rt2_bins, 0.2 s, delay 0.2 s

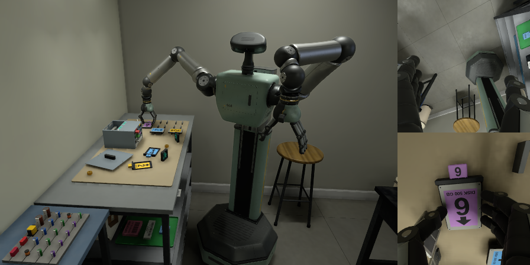R 62 -747 40, 1 0 -100, -53 85 0, 52, tips 0 -36 145, 23 34 147, 0 35 147, -23 34 147. L 495 341 331, 0 0 -100, 0 -100 0, 126, tips 0 76 145, 23 -74 147, 0 -74 147, -23 -74 147. Base. Camera 1375 551 718, -77 -50 -39, -55 84 2

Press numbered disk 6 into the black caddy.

0 129 129 121 128 128 128 191 128 135 127 128 125 127 128 125 127 128 126 127 128 129 128 128 128 128 0 128 128 128 128 128 128 128 128 128 128 128 128 128 128 128
